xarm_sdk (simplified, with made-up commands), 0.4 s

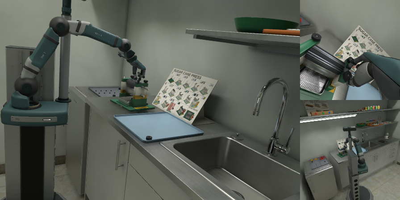R -55 604 1096, 0 1 -100, -16 99 1, 3, tips 2 34 124, 28 57 126, 7 45 68. Base. Camera 1406 212 1371, -92 31 -25, 28 95 12
arm.set_servo_cartesian([-54.6, 604.4, 1095.7, 179.6, -0.1, -170.7])
arm.set_gripper_position(23)
arm.move_thumb(1.6, 33.5, 124.4)
arm.move_index(27.7, 57.2, 125.6)
arm.move_middle(6.8, 45.1, 68.1)
base.move(0.0, 0.0, 0.0)

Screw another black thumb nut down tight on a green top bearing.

arm.set_servo_cartesian([-54.0, 604.5, 1095.6, 179.7, 0.0, -170.8])
arm.set_gripper_position(0)
arm.move_thumb(17.0, 44.0, 121.8)
arm.move_index(20.5, 45.4, 119.2)
arm.move_middle(6.8, 45.1, 68.2)
base.move(-0.1, 0.0, 0.0)
